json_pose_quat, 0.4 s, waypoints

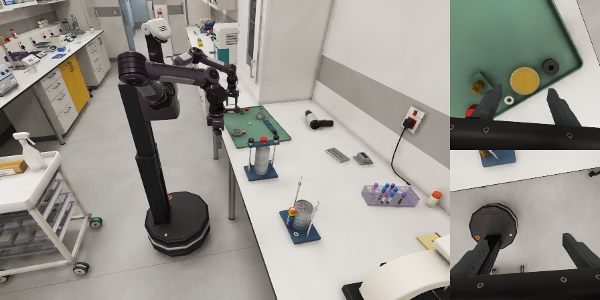R 324 -377 314, 0 0 -100, 0 -100 0, 110. L 517 470 77, 0 0 -100, -85 52 0, 66. Base. Camera 249 -1265 901, 10 80 -59, 99 -13 -1
{"right": {"position": [0.324, -0.377, 0.314], "rotation": [0.000, 1.000, 0.000, -0.001], "gripper": 0.110}, "left": {"position": [0.517, 0.470, 0.077], "rotation": [0.001, -0.490, 0.872, 0.001], "gripper": 0.066}, "base": [0.000, 0.000, 0.000]}

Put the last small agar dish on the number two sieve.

{"left": {"position": [0.516, 0.469, 0.023], "rotation": [0.002, -0.490, 0.871, -0.002]}}
